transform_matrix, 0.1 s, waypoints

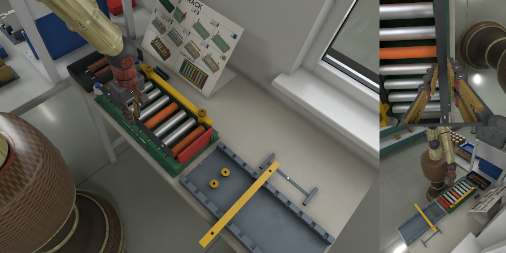R 422 -184 915, 0 0 -100, -98 18 0, 19. Camera 58 -618 1694, 48 27 -84, 57 -82 6
matrix: -0.179 -0.984 0.000 0.422 -0.984 0.179 -0.002 -0.184 0.002 0.000 -1.000 0.915; gripper: 0.019

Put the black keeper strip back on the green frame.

matrix: -0.180 -0.984 0.003 0.423 -0.984 0.180 -0.004 -0.185 0.004 -0.004 -1.000 0.904; gripper: 0.010
